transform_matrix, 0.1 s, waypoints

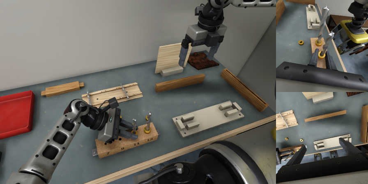R 403 -41 237, 0 0 -100, 0 -100 0, 110. L 293 230 59, -28 -77 -57, -94 34 0, 23. Base. Camera 31 323 577, 63 -24 -74, -34 -94 3
right matrix: 1.000 -0.002 -0.001 0.403 -0.002 -1.000 -0.001 -0.041 -0.001 0.001 -1.000 0.237; gripper: 0.110
left matrix: -0.200 -0.939 -0.280 0.293 -0.536 0.345 -0.770 0.230 0.820 -0.004 -0.573 0.059; gripper: 0.023
base: 0.000 0.000 0.000

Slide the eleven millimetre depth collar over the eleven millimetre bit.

right matrix: 1.000 -0.005 -0.004 0.403 -0.005 -1.000 0.004 -0.040 -0.004 -0.004 -1.000 0.237
left matrix: -0.190 -0.941 -0.281 0.293 -0.546 0.339 -0.766 0.230 0.816 0.008 -0.578 0.056; gripper: 0.001
